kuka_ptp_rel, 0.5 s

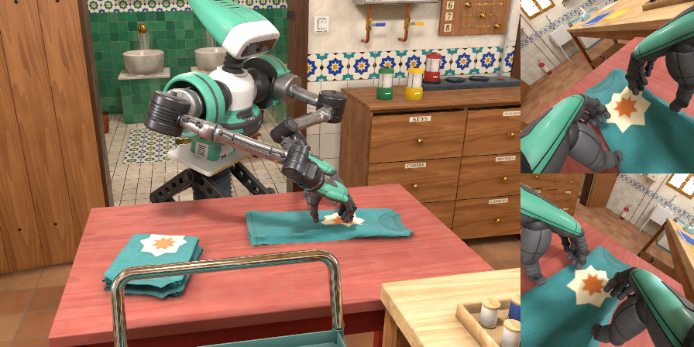R joints -50 118 47 91 141 -45 -45, 554 -257 59, -12 18 -98, 66 75 6, 56, tips 15 11 124, 21 83 126, 4 82 125, -12 83 122, -28 86 109. L joints 93 -5 -89 88 39 -99 117, 493 -170 56, 13 -17 -98, -92 -40 -5, 56, tips 15 -11 124, 21 -83 125, 4 -83 125, -13 -83 122, -28 -85 110. Torso joints 173. Base. Camera 1051 -1360 644, -50 78 -36, 84 53 -1

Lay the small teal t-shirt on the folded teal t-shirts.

R: PTP_REL {A1 -2.40, A2 0.39, A3 0.28, A4 -0.64, A5 0.65, A6 1.46, A7 -1.70}
R: GRIP(56.7)
L: PTP_REL {A1 -1.43, A2 -0.08, A3 -1.21, A4 -0.69, A5 -1.31, A6 1.18, A7 0.51}
L: GRIP(56.7)
